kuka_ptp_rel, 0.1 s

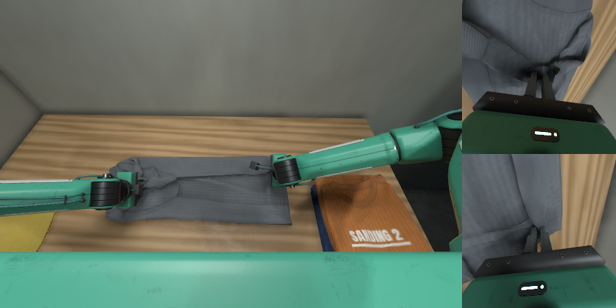R joints 77 37 -121 113 -154 63 14, 534 -164 828, 51 0 -86, 86 0 51, 8. L joints 70 68 -118 123 16 -51 0, 460 334 831, 50 -1 -86, 86 0 50, 11. Torso joints 729. Base. Head 0 54. Camera 127 1 1510, 58 0 -81, 0 -100 0

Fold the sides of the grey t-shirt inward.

R: PTP_REL {A1 0.58, A2 -0.06, A3 0.04, A4 -0.41, A5 2.60, A6 -0.80, A7 -1.49}
R: GRIP(16.7)
L: PTP_REL {A1 0.77, A2 0.03, A3 -0.23, A4 -0.32, A5 2.66, A6 0.52, A7 -1.60}
L: GRIP(16.9)
